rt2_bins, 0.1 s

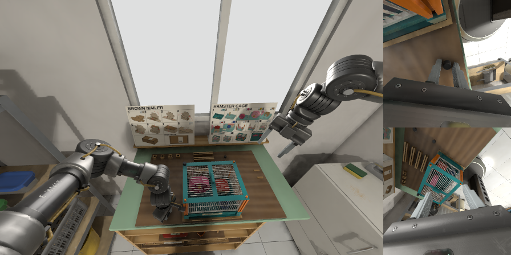R 460 -325 1248, 0 31 -95, -70 -68 -22, 70. L 380 102 874, 0 0 -100, -86 51 0, 26. Base. Camera 136 -5 1620, 78 -4 -63, -6 -100 0

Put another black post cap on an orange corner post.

0 128 128 128 128 128 128 93 128 128 128 128 128 128 255 128 128 128
